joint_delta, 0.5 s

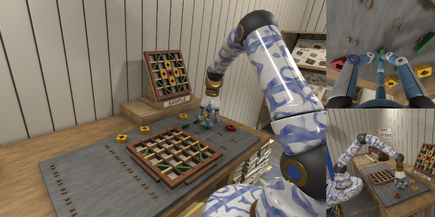R joints 14 39 -13 89 11 53 -41, 536 -200 39, 0 0 -100, 98 18 0, 9, tips 0 -16 147, 7 5 148, -12 7 147. Torso joints 519. Base. Camera -33 403 452, 78 -48 -39, -51 -86 4

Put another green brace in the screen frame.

R495477495489496537515491t500516492i486491489m518489490
